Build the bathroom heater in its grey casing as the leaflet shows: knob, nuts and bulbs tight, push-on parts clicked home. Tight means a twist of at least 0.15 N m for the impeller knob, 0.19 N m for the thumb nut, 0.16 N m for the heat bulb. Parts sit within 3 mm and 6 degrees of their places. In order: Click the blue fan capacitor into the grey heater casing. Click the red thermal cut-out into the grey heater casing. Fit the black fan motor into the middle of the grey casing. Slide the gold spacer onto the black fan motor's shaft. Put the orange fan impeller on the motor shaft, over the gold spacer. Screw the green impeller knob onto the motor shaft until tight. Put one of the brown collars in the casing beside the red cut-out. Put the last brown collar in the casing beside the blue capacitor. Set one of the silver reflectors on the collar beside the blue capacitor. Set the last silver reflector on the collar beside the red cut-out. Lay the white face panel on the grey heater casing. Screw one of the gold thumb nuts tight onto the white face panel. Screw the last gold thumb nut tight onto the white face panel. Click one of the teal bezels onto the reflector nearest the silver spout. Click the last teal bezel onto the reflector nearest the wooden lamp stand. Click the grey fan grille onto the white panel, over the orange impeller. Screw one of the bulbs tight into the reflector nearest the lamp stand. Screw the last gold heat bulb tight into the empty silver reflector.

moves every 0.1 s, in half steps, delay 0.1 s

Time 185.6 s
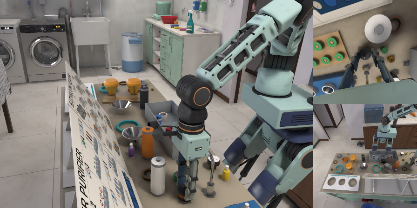C523 R524620393500600500468500595043e589502428

R500482500
R500462503
R500434513
R498412529
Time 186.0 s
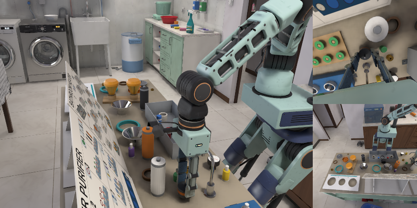C523 R525616394500600500468500595043e590500429

R498416556500502500500
R498438583e515446546
R497464605e510452547
R495484621501502498500
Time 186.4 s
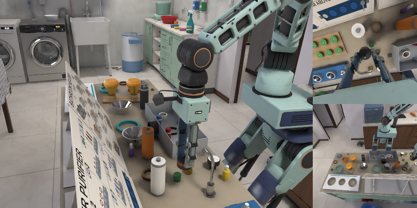C523 R524600405499600499469500595043e594487439

R494496628
R495498631
R495500631503502500500
R495500631e491478546
